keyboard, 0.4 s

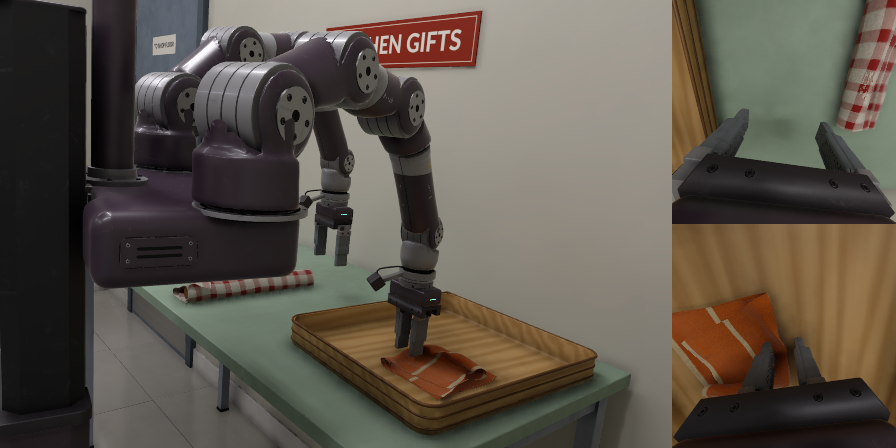R 174 416 1022, 0 100 0, -57 0 82, 30. L 12 323 1310, 0 100 0, -48 0 88, 94. Base. Camera 444, 2 18 98, 100 -8 0

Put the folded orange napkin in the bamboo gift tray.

R> a9 r38 w13
